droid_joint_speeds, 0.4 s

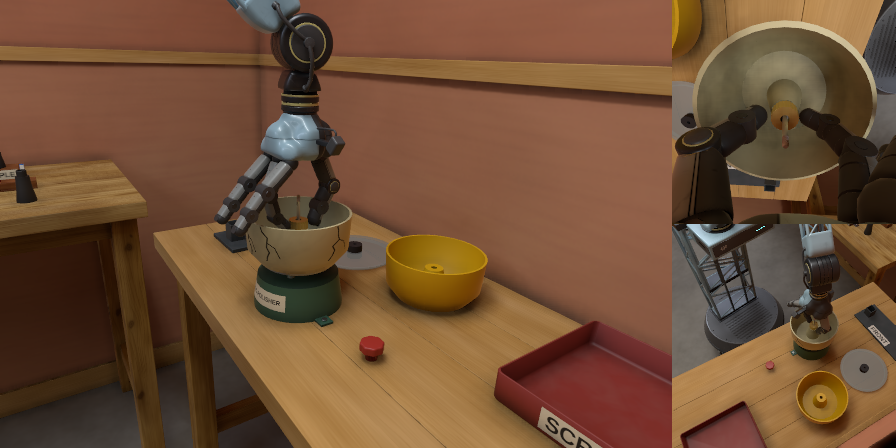R joints -27 39 -35 106 31 45 161, 701 0 161, -1 1 -100, -99 11 1, 37, tips 0 -32 176, 30 125 156, 0 28 178, -30 126 156. Torso joints 511. Camera 225 -577 420, 66 67 -34, 72 -69 3

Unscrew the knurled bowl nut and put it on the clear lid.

[0.00, 0.00, 0.00, 0.00, 0.00, 0.00, 0.00, 0.92, 0.000, 0.015, 0.000, 0.000, 0.000, 0.000, 0.000, -0.037, -0.006, 0.000, 0.000, 0.000, 0.000]
